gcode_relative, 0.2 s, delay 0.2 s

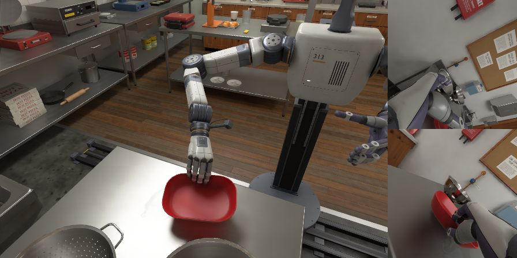R 644 -307 75, 41 6 -91, 79 48 39, 0, tips 16 40 124, 22 55 125, 3 51 125, -13 48 122, -28 49 109. L 573 34 319, 37 -92 11, -92 -35 20, 96, tips 15 12 123, 21 -106 124, 4 -106 125, -13 -107 122, -28 -104 102. Camera 1129 -113 668, -73 -33 -60, -41 91 -2

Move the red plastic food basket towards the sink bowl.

T1 G91 G1 X0.3 Y-36.5 Z1.4 A-0.4 B-1.1 C-4.8 S0.0
